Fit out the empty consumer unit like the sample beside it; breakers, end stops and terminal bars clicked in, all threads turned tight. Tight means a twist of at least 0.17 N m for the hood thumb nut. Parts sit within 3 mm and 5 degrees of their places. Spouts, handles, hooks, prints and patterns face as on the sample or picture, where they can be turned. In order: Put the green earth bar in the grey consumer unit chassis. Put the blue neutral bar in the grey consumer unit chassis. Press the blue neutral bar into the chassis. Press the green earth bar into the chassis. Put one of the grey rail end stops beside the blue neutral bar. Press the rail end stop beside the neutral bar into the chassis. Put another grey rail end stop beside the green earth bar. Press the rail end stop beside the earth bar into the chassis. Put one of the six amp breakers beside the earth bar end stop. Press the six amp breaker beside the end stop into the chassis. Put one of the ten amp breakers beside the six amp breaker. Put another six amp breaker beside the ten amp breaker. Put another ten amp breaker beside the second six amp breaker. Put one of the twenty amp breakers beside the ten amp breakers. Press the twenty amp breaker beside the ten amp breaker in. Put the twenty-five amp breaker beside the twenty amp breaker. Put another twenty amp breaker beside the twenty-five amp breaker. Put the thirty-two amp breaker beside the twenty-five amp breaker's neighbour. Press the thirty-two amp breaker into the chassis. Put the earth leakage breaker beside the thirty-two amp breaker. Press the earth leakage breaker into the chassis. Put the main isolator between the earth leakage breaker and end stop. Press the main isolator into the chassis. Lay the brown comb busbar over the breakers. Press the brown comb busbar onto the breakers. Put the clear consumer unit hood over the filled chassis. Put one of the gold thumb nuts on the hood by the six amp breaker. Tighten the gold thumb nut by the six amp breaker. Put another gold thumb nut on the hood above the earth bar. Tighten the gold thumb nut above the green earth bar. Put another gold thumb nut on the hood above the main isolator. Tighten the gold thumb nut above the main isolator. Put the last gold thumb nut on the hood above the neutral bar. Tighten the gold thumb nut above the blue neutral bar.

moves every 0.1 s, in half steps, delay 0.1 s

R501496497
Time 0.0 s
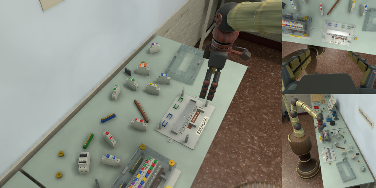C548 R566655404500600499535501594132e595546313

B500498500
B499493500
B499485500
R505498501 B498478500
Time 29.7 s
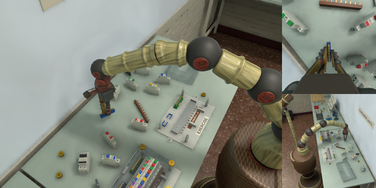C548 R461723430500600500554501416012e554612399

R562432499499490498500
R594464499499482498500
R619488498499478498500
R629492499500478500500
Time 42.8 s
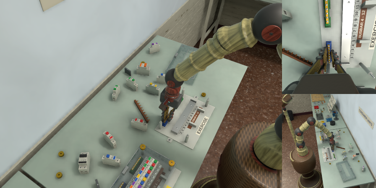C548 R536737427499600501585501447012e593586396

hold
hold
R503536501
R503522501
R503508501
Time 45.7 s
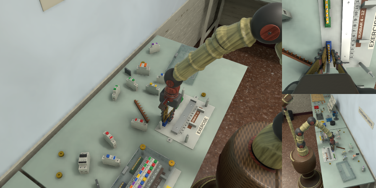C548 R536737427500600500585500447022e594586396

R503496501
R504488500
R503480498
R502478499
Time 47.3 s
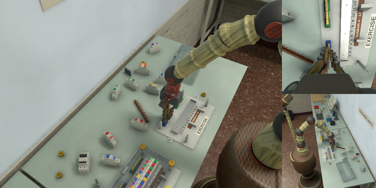C548 R536733427500600500585500447006e595583395

hold
hold
hold
R503504501
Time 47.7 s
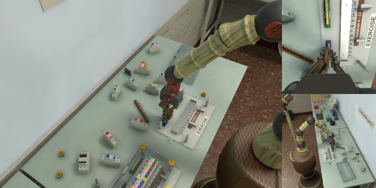C548 R536733427500600500585500447006e596583395

R503512501
R502522499
R503532498
R503542498
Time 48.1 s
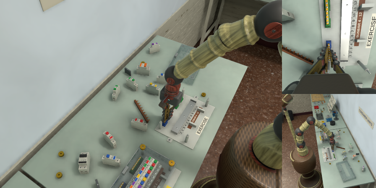C548 R536733427500600500585500447006e595584395

R503550498
R503548498
hold
hold
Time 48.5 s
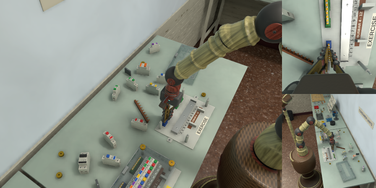C548 R536734427499600501585501447006e594584396

R503532498
R503518498
R503506498
R503496498500500500500
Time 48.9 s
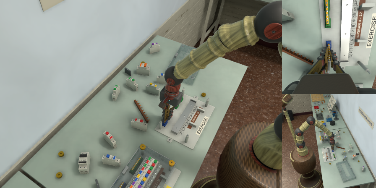C548 R536734427500600500585500447006e594584395

R503492498
R503490498
hold
hold
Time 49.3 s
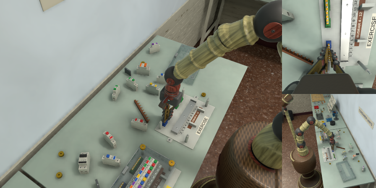C548 R536734427500600500585500447006e595584395

R502494499500500500514
R502496499
hold
hold
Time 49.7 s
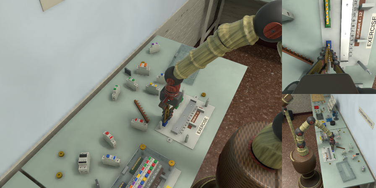C548 R536734427500600500585500447006e595584395

hold
hold
hold
R503498501
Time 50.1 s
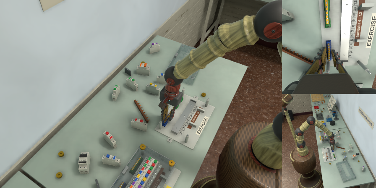C548 R536733427500600500585500447020e595584395

hold
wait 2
R503484501
R505472504
R518470522
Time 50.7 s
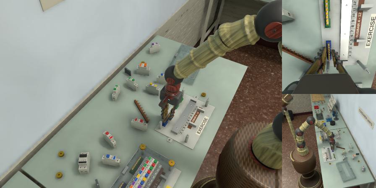C548 R536732427500600500585500447020e596583395

R531480542
R543490565
R552496581
R555498586
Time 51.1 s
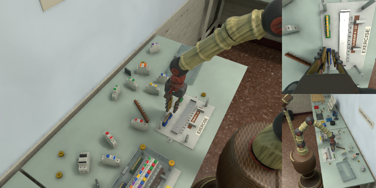C548 R543729438500600500585500447020e600581397

R552500581
R542504561
R531508542
R517514520
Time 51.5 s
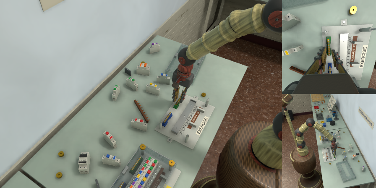C548 R553729453499600499585500447020e604582404

R507518508
R503512501
hold
hold
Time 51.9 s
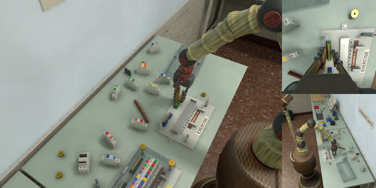C548 R554733455500600500585500447020e603584407

R501496497500500500480
hold
hold
hold
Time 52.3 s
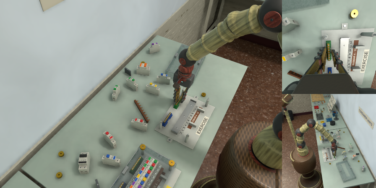C548 R554733455500600500585500447019e603584407

hold
hold
hold
hold
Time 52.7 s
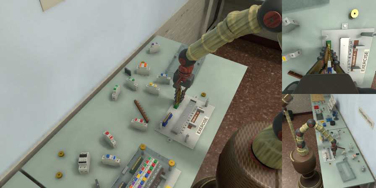C548 R554733455500600500585500447006e603584407

hold
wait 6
R501496497
hold
hold
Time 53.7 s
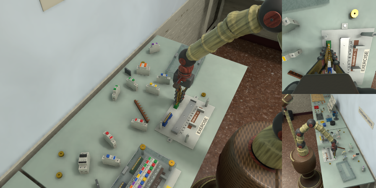C548 R554733455500600500585500447006e603584407

R501504497
R501512497
R502522496
R502532496
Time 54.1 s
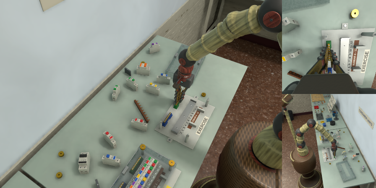C548 R554733455500600500585500447006e602584408

R502542496
R502550496
R502548496
hold
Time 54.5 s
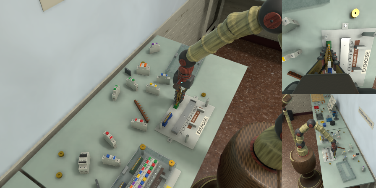C548 R554734455500600501585501447006e601585409

R502548496
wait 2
R502532496
R502516496
R502504496
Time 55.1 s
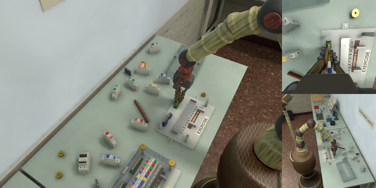C548 R554734455500600500585500447006e601585409

R502494496500500500500
R502490496
hold
hold
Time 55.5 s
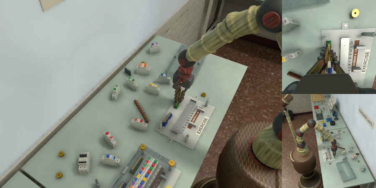C548 R554734455500600500585500447006e602584407

R502492496500500500514
R502494496
R502496496
hold
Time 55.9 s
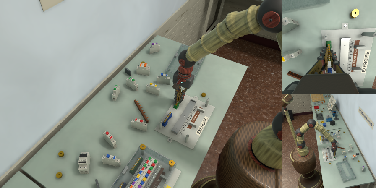C548 R554734455500600500585500447007e602584407

hold
hold
hold
hold
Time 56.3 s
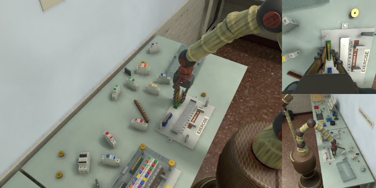C548 R554733455500600500585500447020e602584407

R502480499
R502458499
R501426497
R498406492500498500507
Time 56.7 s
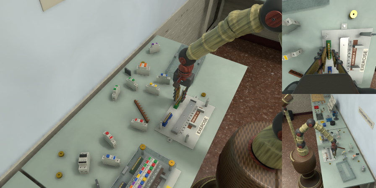C548 R554730455500600500585500447020e604583406

R483410475500494500500
R464432454500490500500
R440464428499484498500
R423488408499478498500
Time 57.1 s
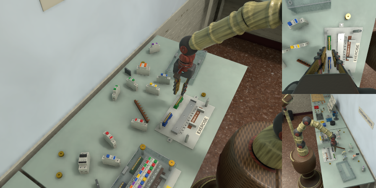C548 R550712450500600501587501450024e611576396

R417498398498476501500
R416498396498476501500
R419496397498474501500
R419498397498474501500
